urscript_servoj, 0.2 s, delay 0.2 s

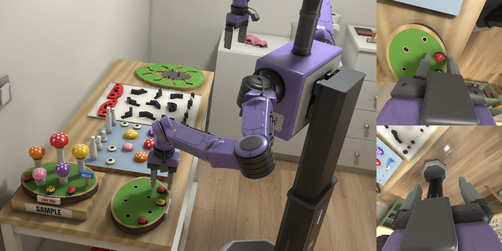R joints 149 43 58 115 99 103 -154, 396 -150 359, 0 0 -100, 0 -100 0, 94. L joints 97 127 62 135 -82 -92 -21, 243 460 61, 0 0 -100, -87 -50 0, 43. Torso joints 820. Camera -463 1342 983, 49 -70 -52, -79 -61 8
servoj([2.5920, 0.7476, 1.0089, 2.0133, 1.7238, 1.8054, -2.6815]) # right
rq_move(0) # right
servoj([1.6930, 2.2166, 1.0802, 2.3515, -1.4290, -1.6133, -0.3750]) # left
rq_move(139) # left
set_torso([0.820])

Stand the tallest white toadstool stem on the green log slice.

servoj([2.5908, 0.7465, 1.0086, 2.0115, 1.7238, 1.8051, -2.6823]) # right
servoj([1.6853, 1.9471, 1.2558, 2.2923, -1.2103, -1.7389, 0.1032]) # left
rq_move(147) # left
